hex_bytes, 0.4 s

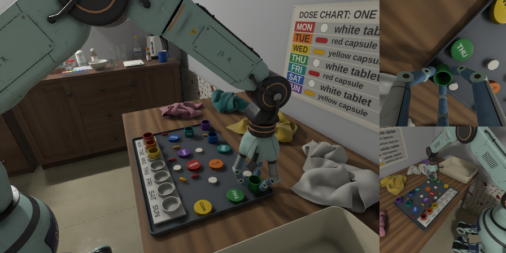R 150 404 424, -1 100 0, -56 0 83, 35, tips 0 -25 147, 22 13 147, -22 13 147. Camera 1220, -3 48 88, 100 6 0

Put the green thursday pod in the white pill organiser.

8008007E0800800800E0580086A7D078B7BE7B78797B57BF
